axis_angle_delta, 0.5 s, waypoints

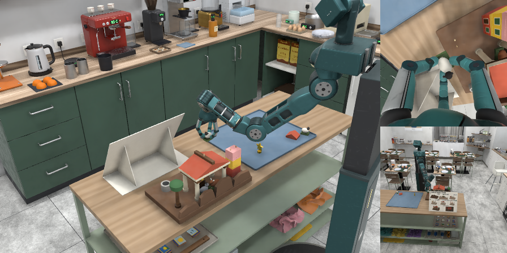R 568 104 181, 6 -1 -100, -37 93 -3, 27, tips 0 -21 153, 19 11 152, -20 11 152. Base. Camera -361 1381 1111, 55 -68 -49, -79 -61 -4

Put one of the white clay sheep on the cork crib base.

position: -3.4 1.7 -8.8; rotation: 0.14 0.59 -0.79 5.9; gripper: 1.2; thumb: 0.0 0.6 -0.2; index: -1.1 -0.4 -0.4; middle: 0.9 -0.3 -0.4
base: 0.0 0.0 0.0
